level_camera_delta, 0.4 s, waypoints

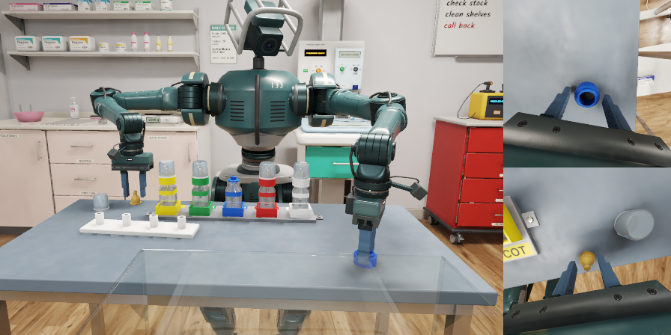R -350 320 1056, 0 100 0, -100 0 5, 39. L 234 327 683, 0 100 1, -44 1 -90, 59. Base. Camera 354, 0 22 98, 100 -1 0

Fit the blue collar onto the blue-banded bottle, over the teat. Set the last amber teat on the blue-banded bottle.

R500517500500500500483 L500512500500500500481 B500500500
